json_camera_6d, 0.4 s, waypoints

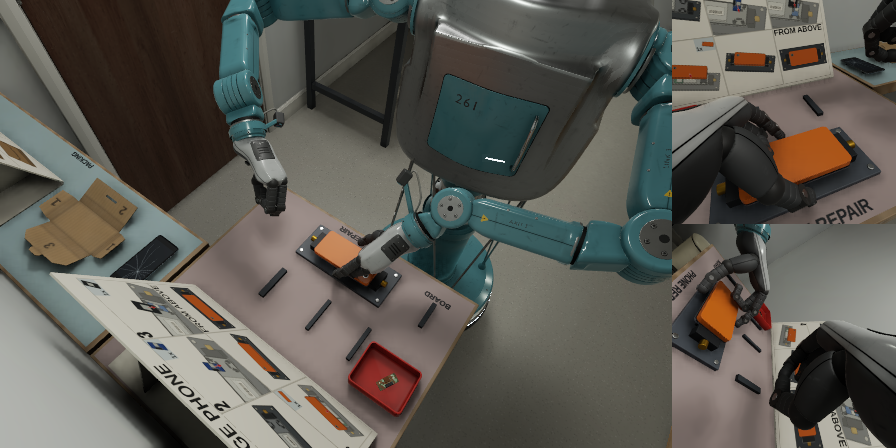R -126 -18 791, -12 88 47, 56 45 -70, 0, tips 17 41 106, 19 52 108, 7 44 71. L 28 64 824, -50 18 85, 59 -65 48, 47, tips 15 -4 125, 15 -89 125, 6 -44 74. Base. Camera 739, 2 -58 -81
{"right": {"position": [-0.126, -0.018, 0.791], "rotation": [0.823, -0.179, 0.540, 0.556, 0.450, -0.699], "gripper": 0.000, "thumb": [0.017, 0.041, 0.106], "index": [0.019, 0.052, 0.108], "middle": [0.007, 0.044, 0.071]}, "left": {"position": [0.028, 0.064, 0.824], "rotation": [-0.640, -0.735, -0.221, 0.587, -0.655, 0.477], "gripper": 0.047, "thumb": [0.015, -0.004, 0.125], "index": [0.015, -0.089, 0.125], "middle": [0.006, -0.044, 0.074]}, "base": [0.000, 0.000, 0.000]}

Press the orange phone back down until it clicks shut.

{"right": {"position": [-0.080, 0.002, 0.799], "rotation": [0.766, -0.334, 0.550, 0.640, 0.476, -0.603], "gripper": 0.000, "thumb": [0.018, 0.042, 0.105], "index": [0.019, 0.050, 0.107], "middle": [0.007, 0.044, 0.068]}, "left": {"position": [0.050, 0.055, 0.783], "rotation": [-0.615, -0.767, -0.186, 0.608, -0.611, 0.507], "gripper": 0.048, "thumb": [0.015, -0.004, 0.125], "index": [0.015, -0.090, 0.125], "middle": [0.006, -0.044, 0.073]}, "base": [0.000, 0.000, 0.000]}
